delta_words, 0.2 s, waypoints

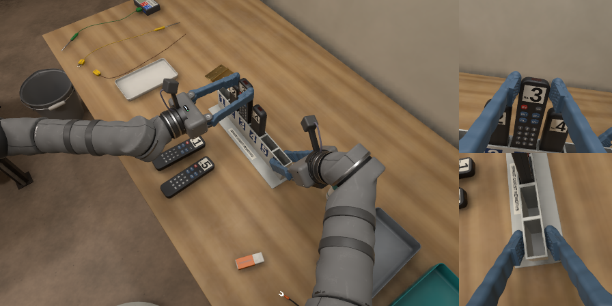R 120 674 397, -35 77 54, 84 -1 55, 26. L 18 541 515, 84 -3 55, 55 0 -84, 40. Camera 736, -1 85 53, 100 2 0

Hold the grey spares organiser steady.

R right 0 tipaway 0 close 25 L down 22 near 1 tipaway 0 close 10
